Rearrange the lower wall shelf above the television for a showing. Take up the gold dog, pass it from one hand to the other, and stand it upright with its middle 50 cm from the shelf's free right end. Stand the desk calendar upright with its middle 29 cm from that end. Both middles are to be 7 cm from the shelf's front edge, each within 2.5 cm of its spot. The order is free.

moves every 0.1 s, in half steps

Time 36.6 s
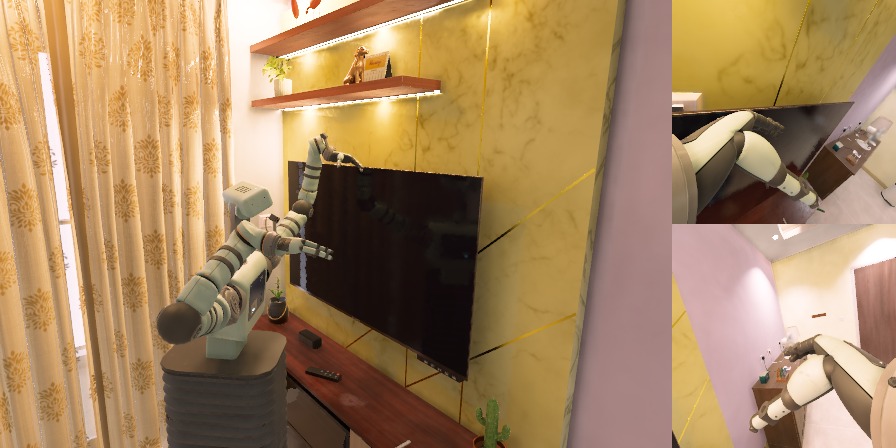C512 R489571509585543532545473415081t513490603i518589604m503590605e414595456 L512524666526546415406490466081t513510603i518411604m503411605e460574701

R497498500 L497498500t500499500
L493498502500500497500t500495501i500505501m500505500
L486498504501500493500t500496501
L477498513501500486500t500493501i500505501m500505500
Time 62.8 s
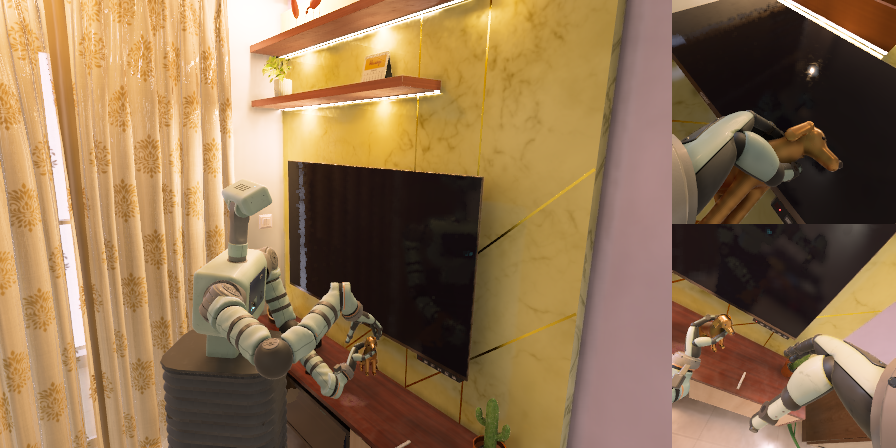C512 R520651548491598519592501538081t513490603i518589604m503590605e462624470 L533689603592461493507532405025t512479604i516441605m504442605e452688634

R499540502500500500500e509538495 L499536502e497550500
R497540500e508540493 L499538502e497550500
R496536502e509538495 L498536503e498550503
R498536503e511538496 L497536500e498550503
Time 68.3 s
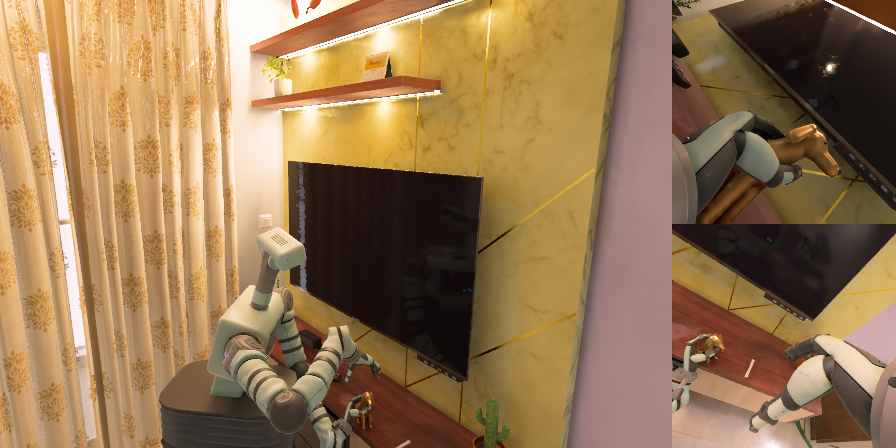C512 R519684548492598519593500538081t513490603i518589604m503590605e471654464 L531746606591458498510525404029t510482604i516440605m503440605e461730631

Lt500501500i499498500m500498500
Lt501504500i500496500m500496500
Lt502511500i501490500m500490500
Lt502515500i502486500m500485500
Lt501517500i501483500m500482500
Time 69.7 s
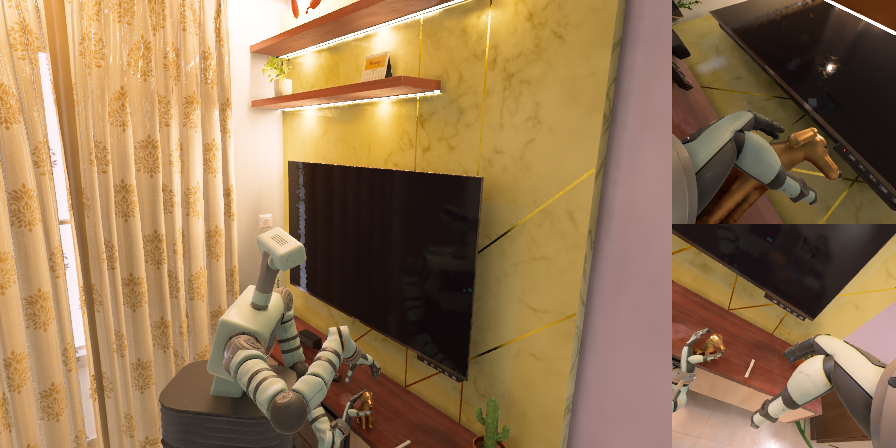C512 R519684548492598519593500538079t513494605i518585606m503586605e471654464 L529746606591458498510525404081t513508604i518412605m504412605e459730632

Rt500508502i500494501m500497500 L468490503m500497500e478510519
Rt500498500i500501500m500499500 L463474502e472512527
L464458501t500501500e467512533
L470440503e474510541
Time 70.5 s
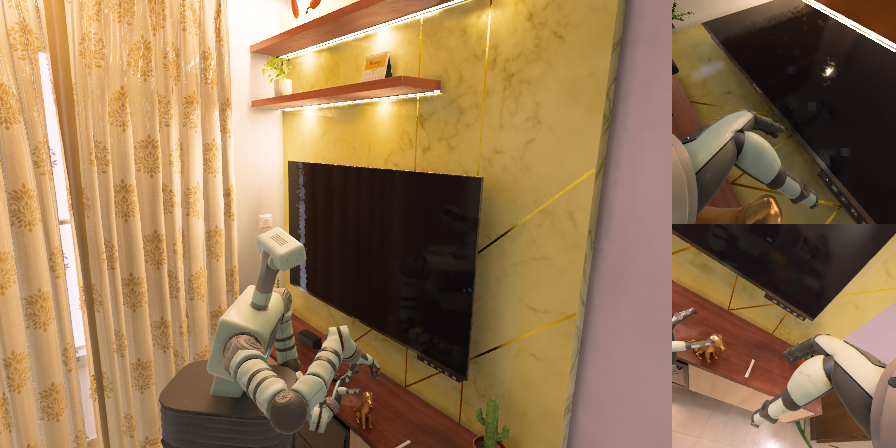C512 R519684548492598519593500538079t513493604i518585606m503585605e471654464 L520721606590457499510523403081t512511603i518413605m504411605e449734646

L517404508493502492500e528496516
L524400511490502490500e539492512
L528398513488502489500e546490509
L525396514490502490500e549488505
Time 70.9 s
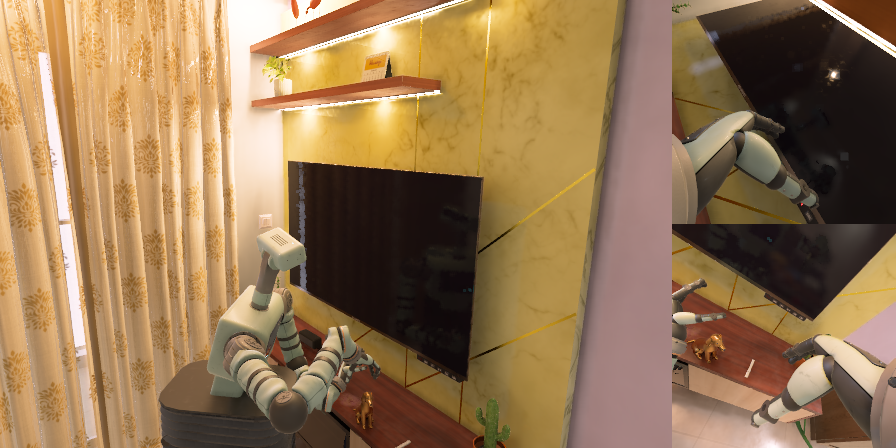C512 R519684548492598519593500538079t513493604i518585606m503585605e471654464 L525699609588452501509515402081t512511603i518413605m504411605e456733649

L520396513489502492500e549486502
L518396513489504492500
L515394514489504492500
R498498506 L512394517489504492500
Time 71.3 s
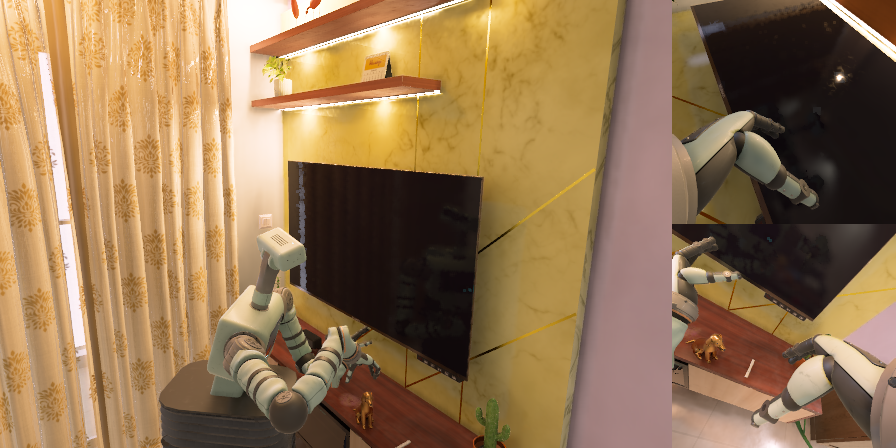C512 R519684548492598519593500538079t513493604i518585606m503585605e471654464 L529676612585448503507506400081t512511603i518413605m504411605e466729648

R500502513500502500500 L510396517488504493500
R501506521 L508396516488504493500e556472482
R504510528500504500500 L505396516489506492500
R505514534 L503396520489506492500
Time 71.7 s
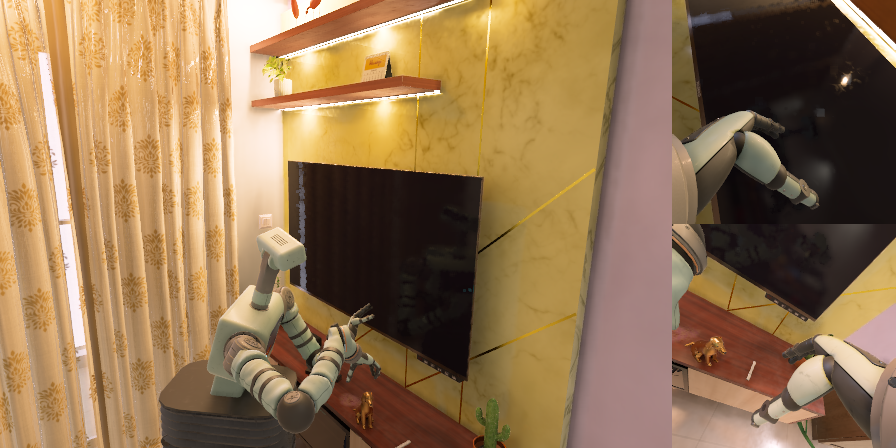C512 R520686553492598519593500536079t513493604i518585606m503585605e475655467 L531653615582444505503496400081t512511603i518413605m504411605e478724644

R505516539500504500500 L501396521489506494500e569452485
R507516540500506500500 L499396522489506494500e582438494
R507518540500506497500 L496396522488506493500e579432492
R504518541500506497500 L493396522489506494500e564434481
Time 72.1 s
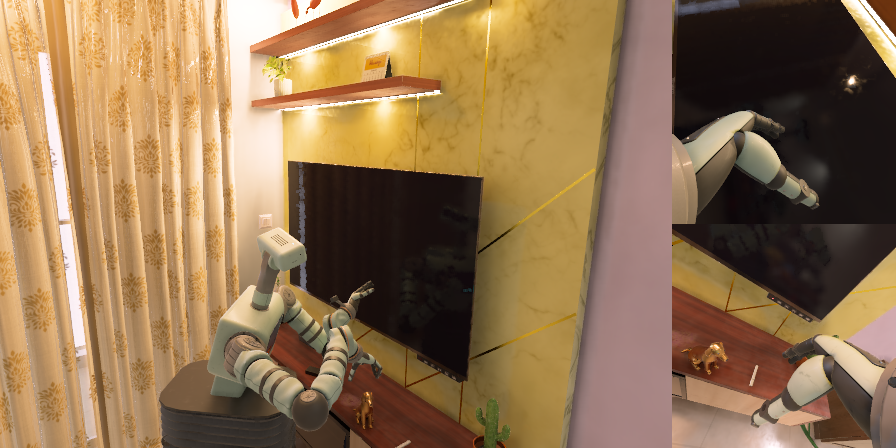C512 R522691561493598519595500532079t513493604i518585606m503585605e483659473 L531631620580441506499488401081t512511603i518413605m504411605e494711641

R504516541500506500500 L492396524490506493500
R505516539500504500500 L488398526490506493500e553428483
R505518539500504500500 L487398528489506494500e556416489
R505518539501506498500 L484398528489508494500e546416485
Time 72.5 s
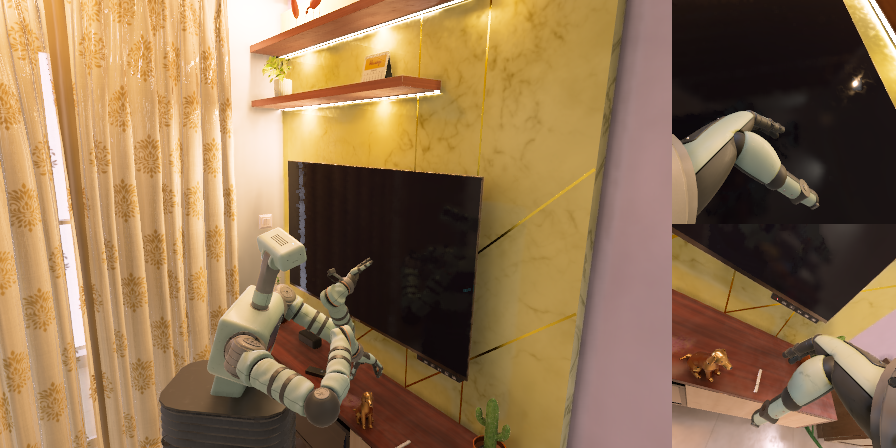C512 R524695570494598519596501528079t513493604i518585606m503585605e490662481 L529608625578438507493480402081t512511603i518413605m504411605e506695635

R505518539501506498500 L481400528491508496500e536418479
R505516539500504500500 L479402531491508496500e531418479
R505516539500504500500 L477402533492508494500
R505518539500506500500 L475402533492510494500
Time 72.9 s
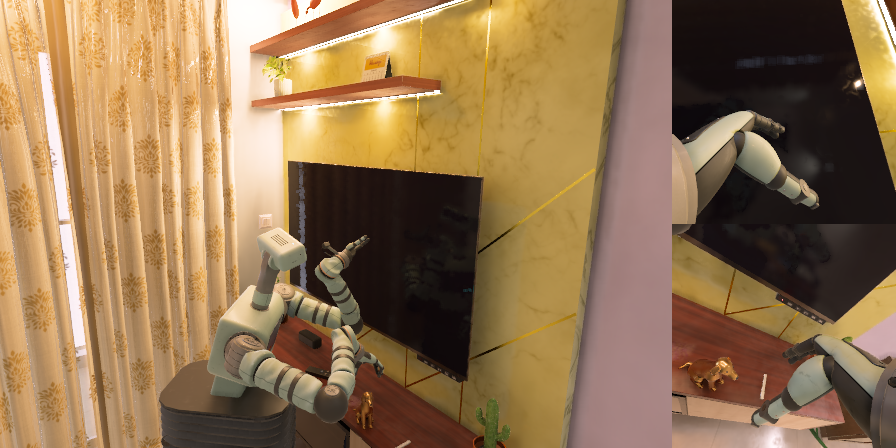C512 R526700579494598520597500525079t513493604i518585606m503585605e495666489 L525586632577436506486473405081t512511603i518413605m504411605e513675629

R505516539501506498500 L473402535491510496500
R504516538501504498500 L469404537491510496500
R503518535500504500500 L467406537491510496500
R504518531 L465408539492510497500
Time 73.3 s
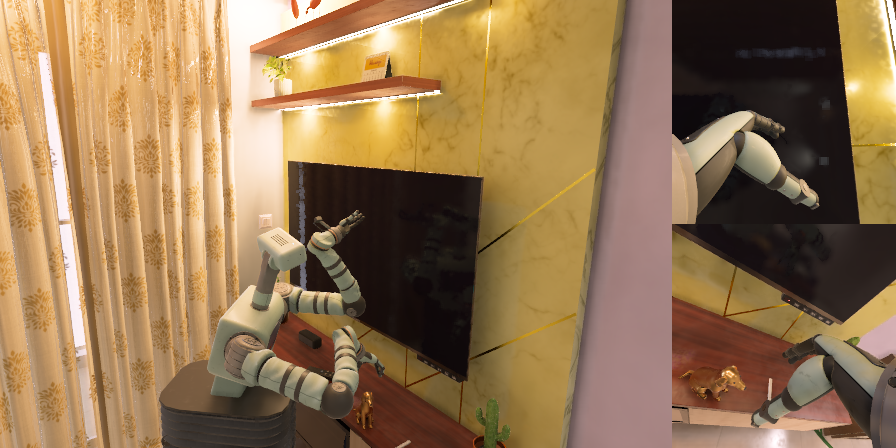C512 R527705587495598520598501521079t513493604i518585606m503585605e499669498 L519565640576435505477467408081t512511603i518413605m504411605e515653624

R505518526501502498500 L464408541492510497500
R503518522 L461408541492510497500
R501520518 L460410540492510497500
R500520517 L457412543492512497500
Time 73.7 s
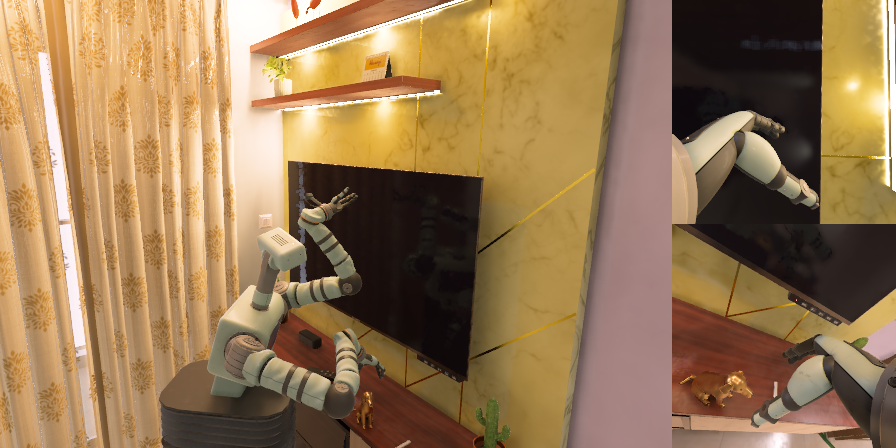C512 R529710591496598520598500521079t513493604i518585606m503585605e500673503 L511545649575433502469463413081t512511603i518413605m504411605e510630623

R501518516 L456414545491512498500
R502518517 L453414545491512498500
R502520517 L451416545491512498500
R501520518 L451420545493512500500
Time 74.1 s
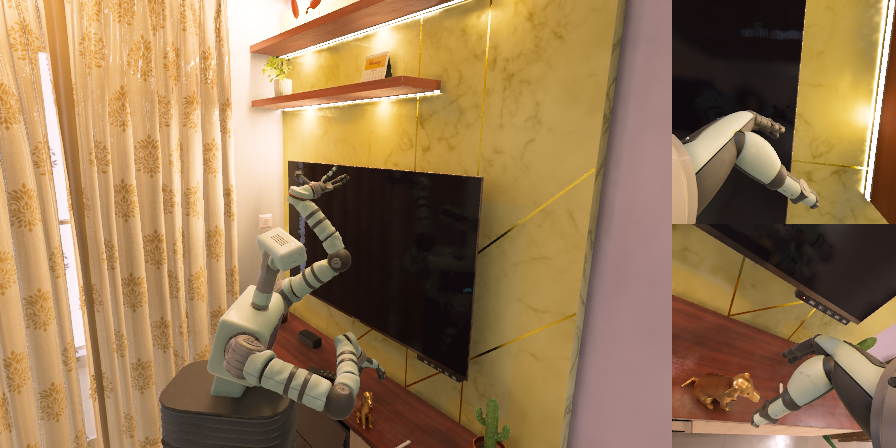C512 R529715595496598520598500521079t513493604i518585606m503585605e500676506 L501527659574433499460457419081t512511603i518413605m504411605e500608626

R501518518 L448420546494512498500
R502520517 L444422548494514498500e438426546
R501520516 L443426549493514500500e433432555
R501516516 L446436545493512500500e435442546
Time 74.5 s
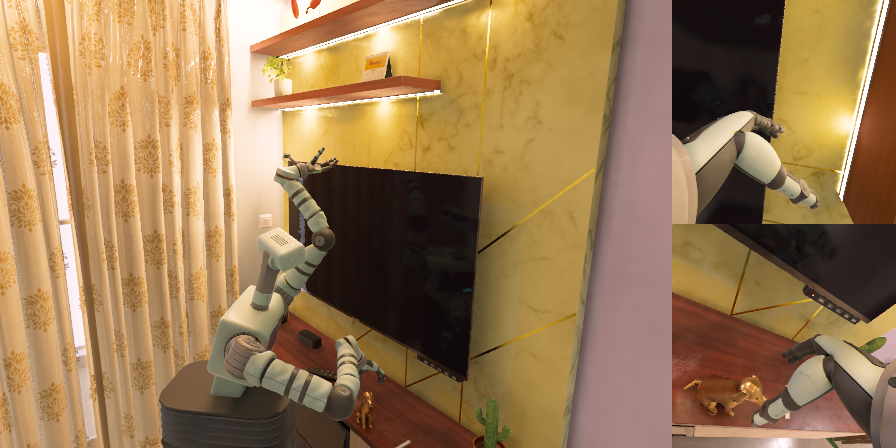C512 R530720599496598520598500521079t513493604i518585606m503585605e501680510 L489511669574433494451453426081t512511603i518413605m504411605e484591635

R500512513 L454448538494512501500
R500508507 L466462525497508500500
R499504504 L479476514497504500500
L491488506
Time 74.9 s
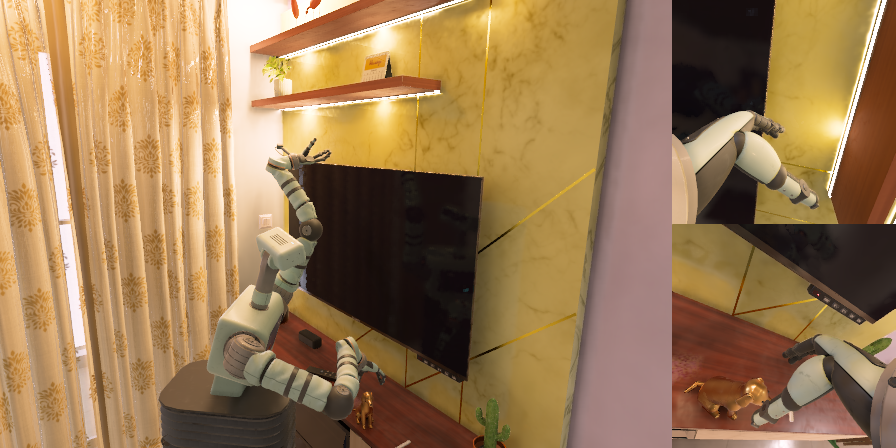C512 R530722601496598520598500521079t513493604i518585606m503585605e500681512 L482504675574433492448451430081t512511603i518413605m504411605e473583640

L497494500
R498498499
hold
hold
hold
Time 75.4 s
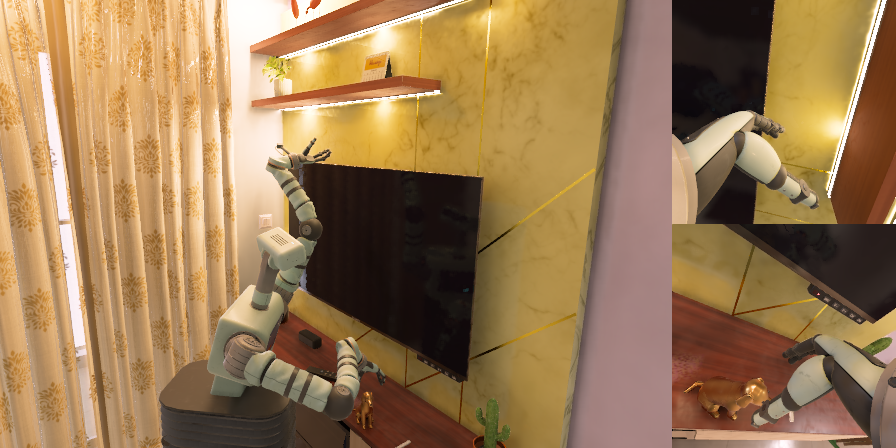C512 R530722601496598521598500521079t513493604i518585606m503585605e500682513 L482503675574433492448451430081t512511603i518413605m504411605e472582640

R498494499 L497498498
R497494498 L496498495
hold
hold
R497496500
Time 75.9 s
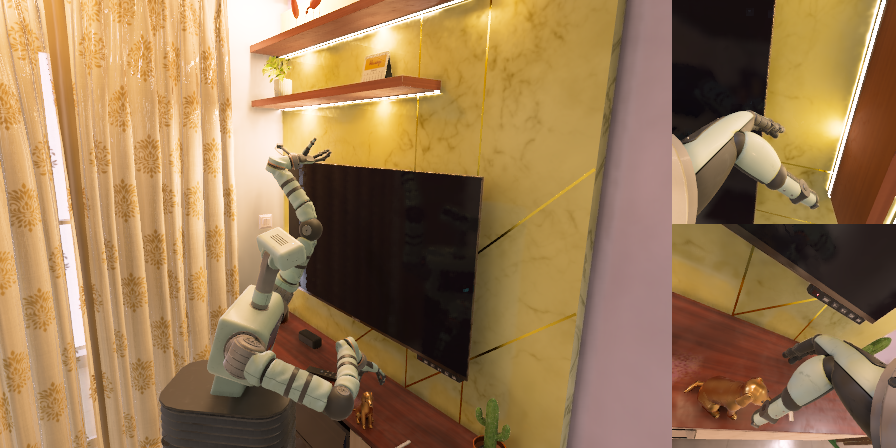C512 R530721601496598521598500521079t513493604i518585606m503585605e500681512 L482504674574433492448451430081t512511603i518413605m504411605e472582640

hold
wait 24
R497502500
R499508502
R498518503500502500500
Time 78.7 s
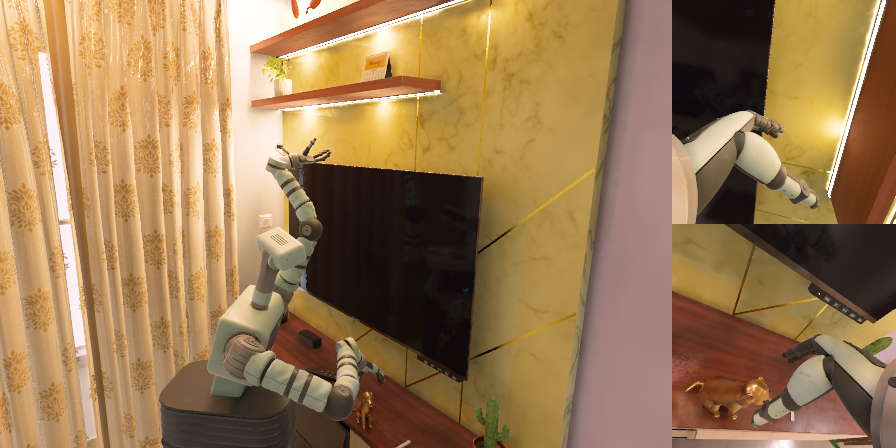C512 R530722601496598520598500521079t513493604i518585606m503585605e500682513 L482504674574433492448451430081t512511603i518413605m504411605e472582640

R496526505
R497534508
R497540508500502500500
R497540508
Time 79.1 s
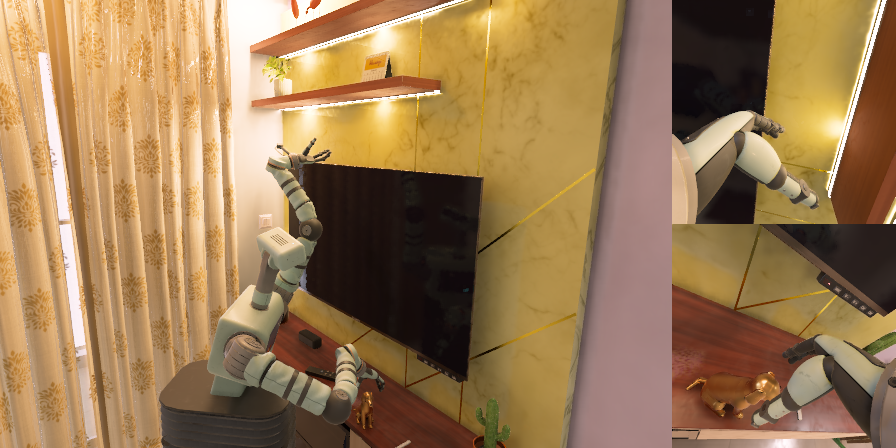C512 R530731603496598520598500519079t513493604i518585606m503585605e498687515 L482504674574433492448451430081t512511603i518413605m504411605e472582640

R496540509500502500500
R497542508
R497540508500502500500
R498536506
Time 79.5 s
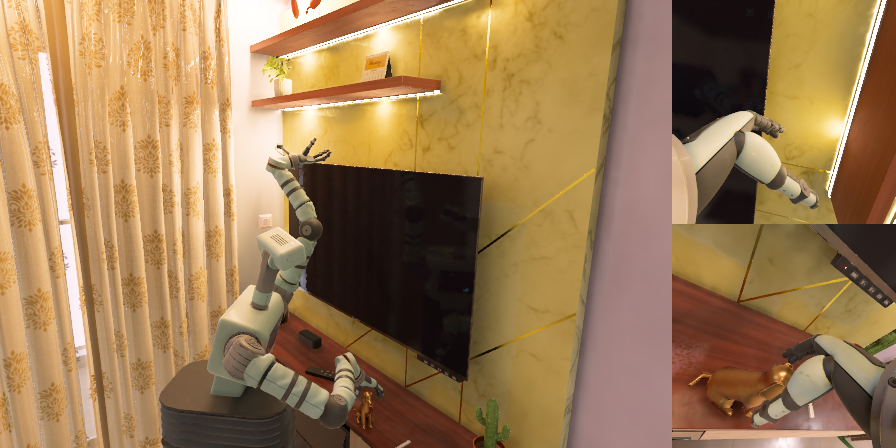C512 R530740605496598520598501518079t513493604i518585606m503585605e496693518 L482504674574433492448451430081t512511603i518413605m504411605e472582640

R498530506501502498500e496512509
R498520503
R497510500
R497502500
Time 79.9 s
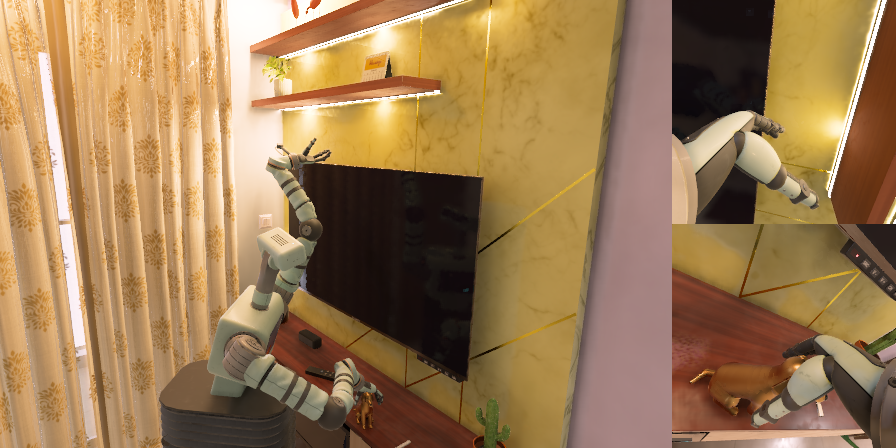C512 R529746606496598521599500517079t513493604i518585606m503585605e495695519 L482504674574433492448451430081t512511603i518413605m504411605e472582640

hold
hold
hold
hold
hold
R498498499
hold
hold
R498496499
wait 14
Rt500501500m500499500
Rt500506500i500498500m500495500
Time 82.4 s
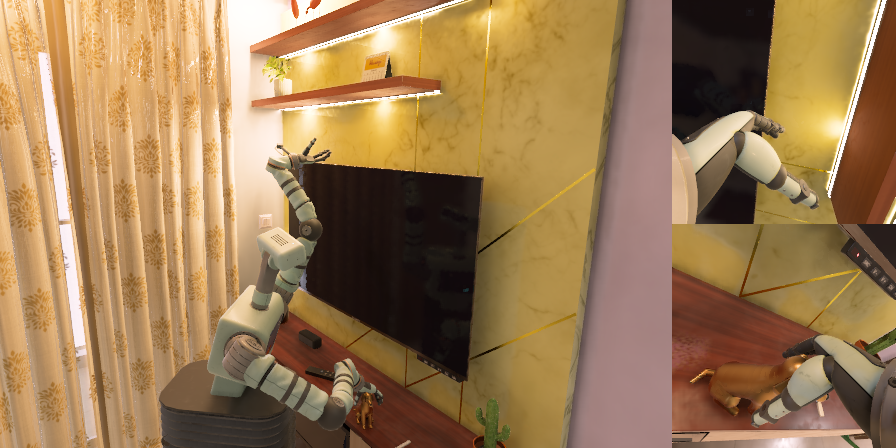C512 R529746606496598521599500517078t513494604i518585606m503585605e495695519 L482504674574433492448451430081t512511603i518413605m504411605e472582640

hold
Rt500505500m500495500
Rt500505500i500501499m500495500
Rt500505500i500503498m500495500
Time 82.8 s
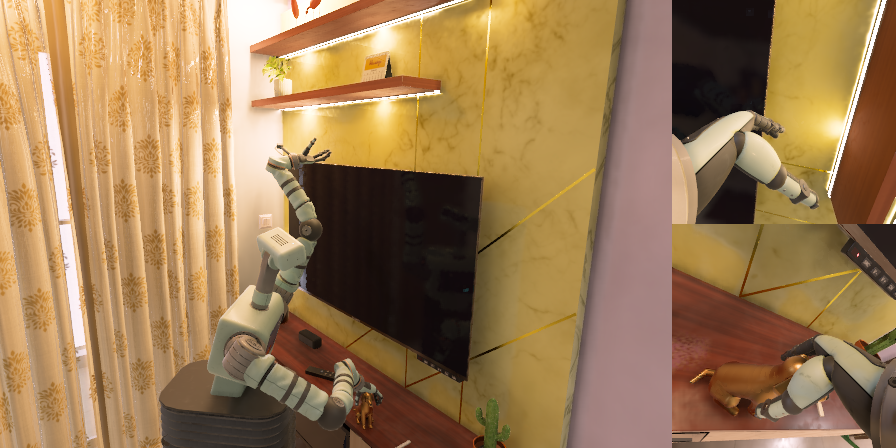C512 R529746606496598521599500517065t513501605i518579607m504578605e495695519 L482504674574433492448451430081t512511603i518413605m504411605e472582640

Rt500505500i500506498m500495500
Rt500505500i500508498m500495500
Rt500505500m500495500
Rt500505500m500495500
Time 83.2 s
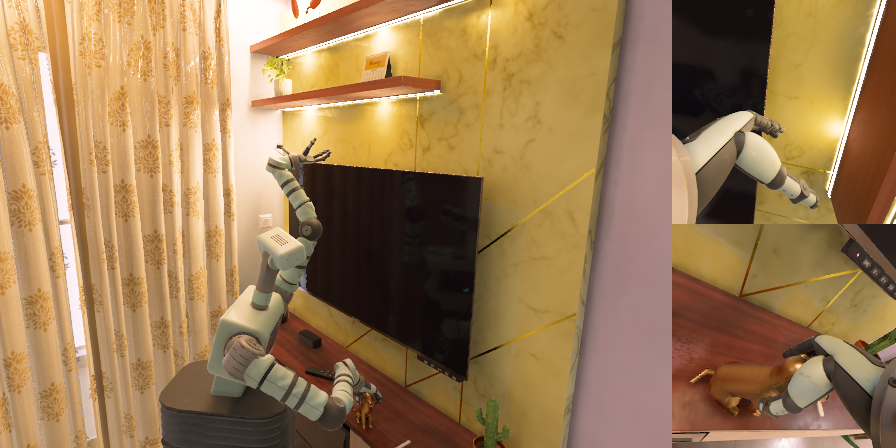C512 R529746606496598521599500517059t513507605i518586605m504572605e495695519 L482504674574433492448451430081t512511603i518413605m504411605e472582640

Rt500504500m500495500
Rt500504500m500495500
Rt500504500m500495500
Rt500504500m500495500
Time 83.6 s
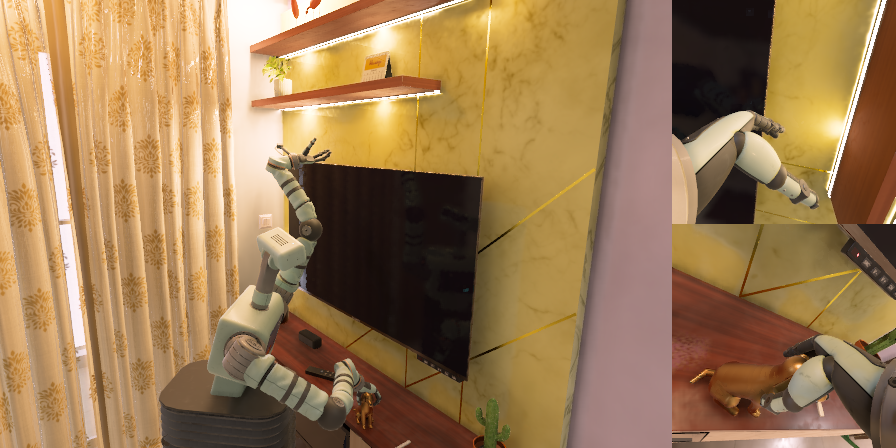C512 R529746606496598521599500517052t513512605i518587605m504566605e495695519 L482504674574433492448451430081t512511603i518413605m504411605e472582640

Rt500503500m500495500
Rt500503500m500495500
Rt500503500m500495500
Rm500497500
Rt500506499i500495501m500498499
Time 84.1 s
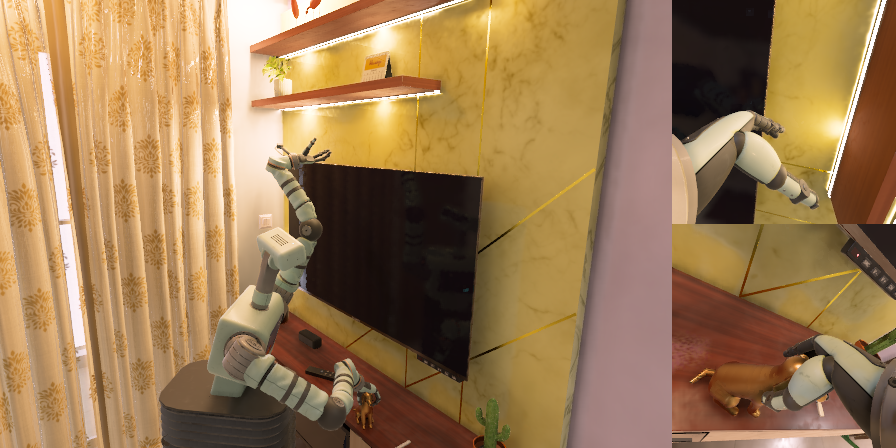C512 R529746606496598521599500517048t513514605i518587605m504561606e495695519 L482504674574433492448451430081t512511603i518413605m504411605e472582640

Rt501519496i500486503m500494498
Rt502530491i499479503m500490496
Ri499482502m500488496
Rt502526491i500485500m501482495
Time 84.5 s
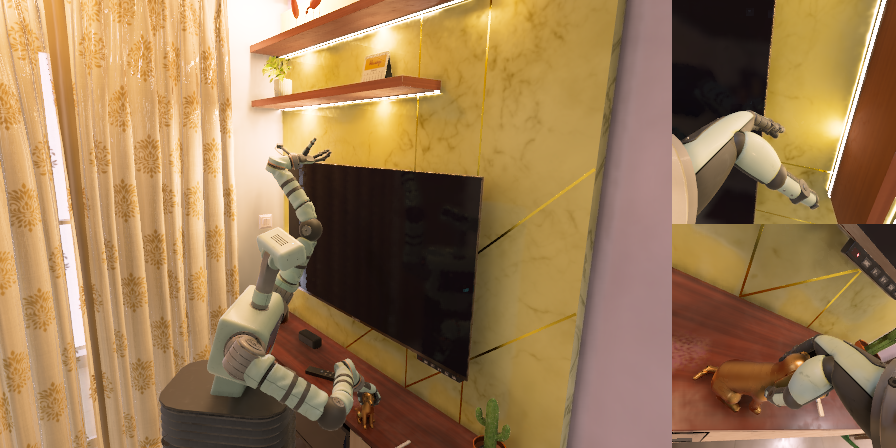C512 R529746606497598521599500517035t514520604i517572608m503564605e495695519 L482504674574433492448451430081t512511603i518413605m504411605e472582640

Ri500489499m501481494
Rt501526490
Rt501527490i500494500
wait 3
R498492499
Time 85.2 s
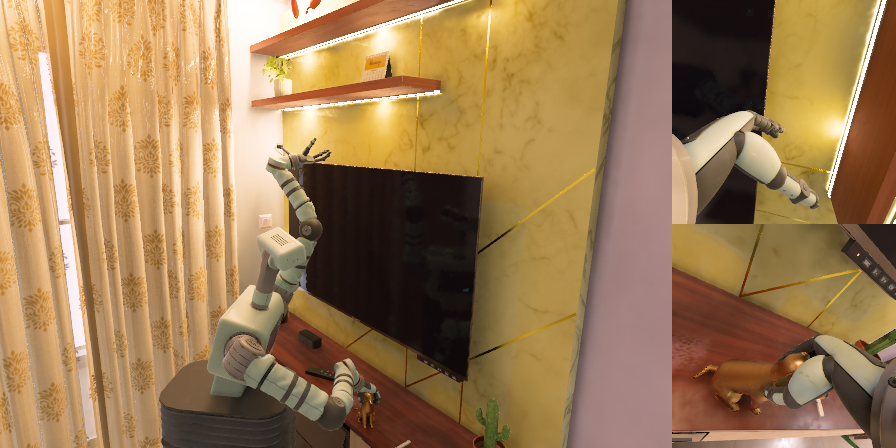C512 R529746606496598520599500517033t514520604i518569608m503563606e495695519 L482504674574433492448451430081t512511603i518413605m504411605e472582640

R498484499
R498472499
R498464499
R497458500500500500500
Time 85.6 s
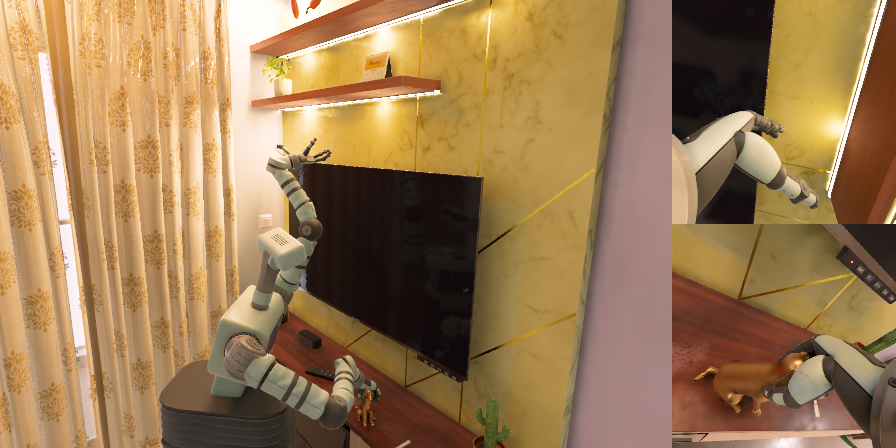C512 R530742606496598520599500517033t514520604i518569608m503563606e496693519 L482504674574433492448451430081t512511603i518413605m504411605e472582640

R497456500t500526490i499493499
R498464499
R498476499
R497484500
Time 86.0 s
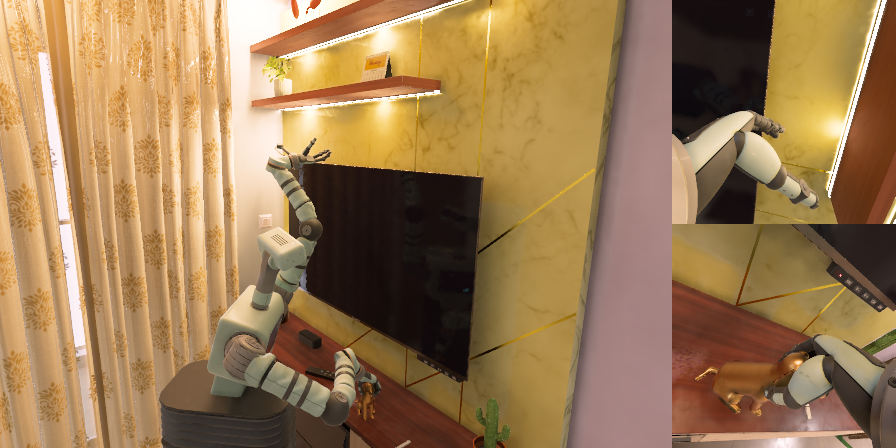C512 R530735606496598520599500517032t514520604i517568607m503563606e497691518 L482504674574433492448451430081t512511603i518413605m504411605e472582640

hold
R498494499
Rt499526490m501481493
hold
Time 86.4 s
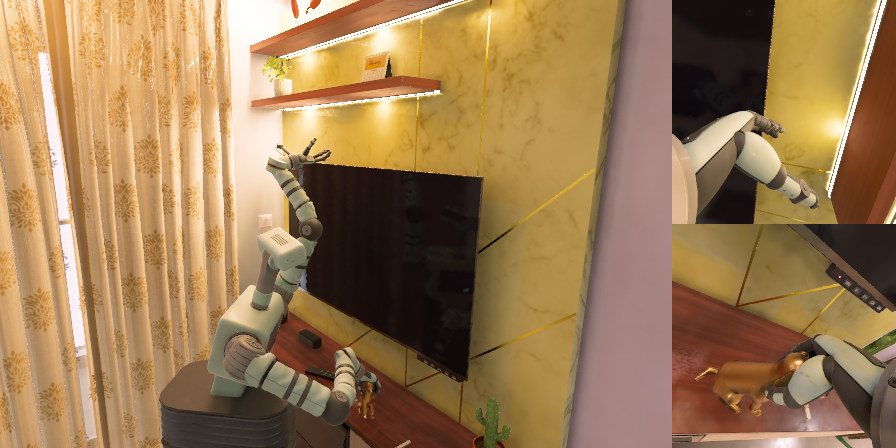C512 R530735606496598520599500517032t514520604i517568607m502563606e498690518 L482504674574433492448451430081t512511603i518413605m504411605e472582640

hold
hold
hold
Li500496498m500495499
Li501490496m500484496
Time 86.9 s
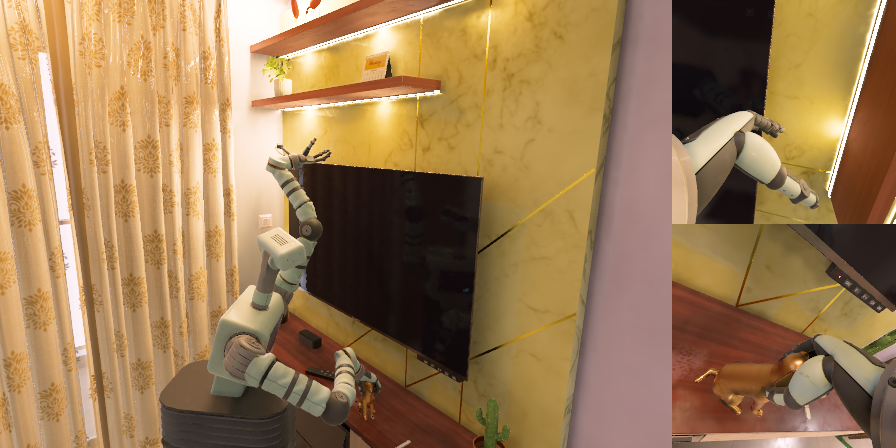C512 R530735606496598520599500517032t513520604i517568607m502563606e498690518 L482504674574433492448451430081t512511603i518412605m504408605e472582640

Li502492496m500481493
Li502492496m500484493
Li502492495m500488494
Li502488492
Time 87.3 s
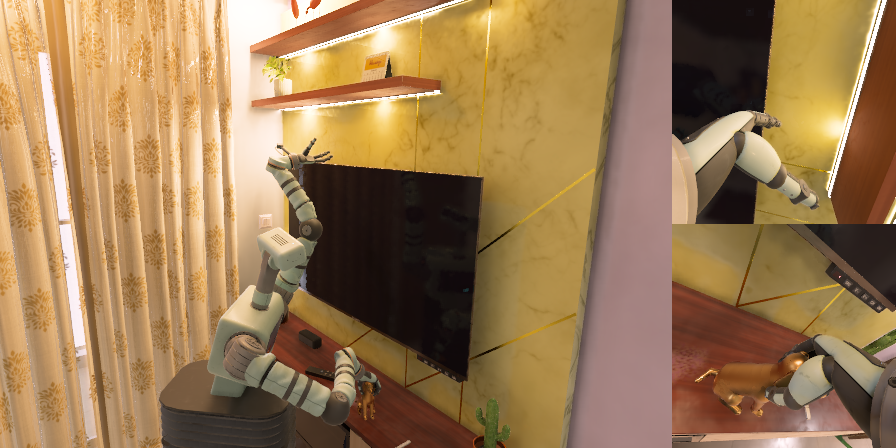C512 R530735606496598520599500517032t513520604i517568607m502563606e498690518 L482504674574433492448451430081t512511603i520401599m503387597e472582640

Li502487491m500494498
Li501486490m500495498
Li501487488m500496498
Rt499526490m502480492 Li501490490
